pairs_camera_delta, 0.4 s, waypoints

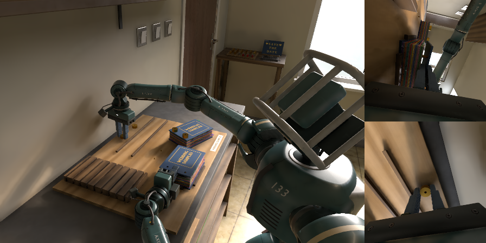R -256 57 1148, -5 88 47, -86 -28 44, 24. L -23 163 884, 34 -40 85, 7 -89 -45, 4. Base. Camera 625, 4 -88 -47

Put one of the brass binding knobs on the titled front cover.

R: position x=+34 y=-7 z=-55 rotation rx=+0.4 ry=-8.1 rz=-4.1 grip=-8 | L: position x=-1 y=+0 z=-4 rotation rx=-0.4 ry=+0.4 rz=+0.2 grip=+15 | base forward=+0 left=+0 turn_left=+0.0
